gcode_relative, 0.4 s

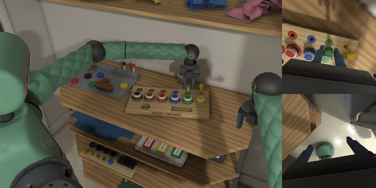R 752 -290 1079, 0 0 -100, 0 -100 0, 110. L 957 266 888, 0 0 -100, 73 -69 0, 34. Camera 101 -636 1773, 41 68 -61, 84 -54 -5

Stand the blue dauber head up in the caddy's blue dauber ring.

T2 G91 G1 X-5.4 Y11.9 Z27.8 A0.0 B0.0 C0.0 S38.7
